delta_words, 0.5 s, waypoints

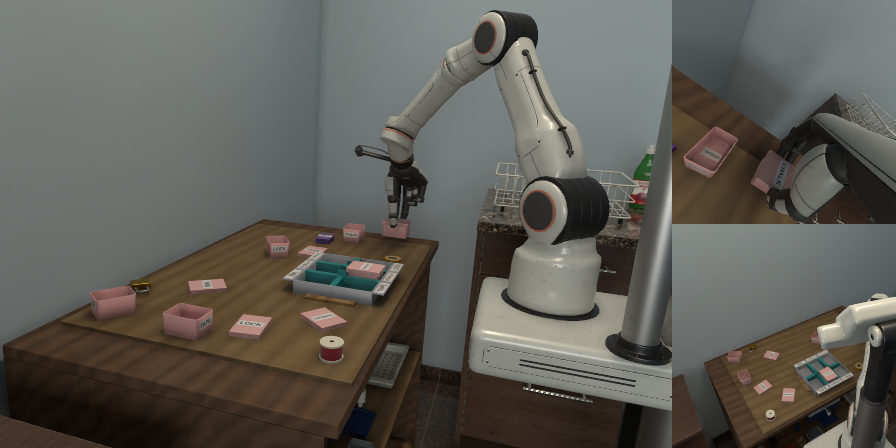R 197 368 1552, 0 100 -1, 34 1 94, 53, tips 21 28 177, 34 103 178, 9 103 177, -14 61 79, -31 59 72. Base. Camera 459, 1 25 97, 100 -4 0

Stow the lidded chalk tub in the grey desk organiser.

R left 3 up 14 near 4 tipaway 0 close 15t503533492i498483496m500485495r499500500l501499501
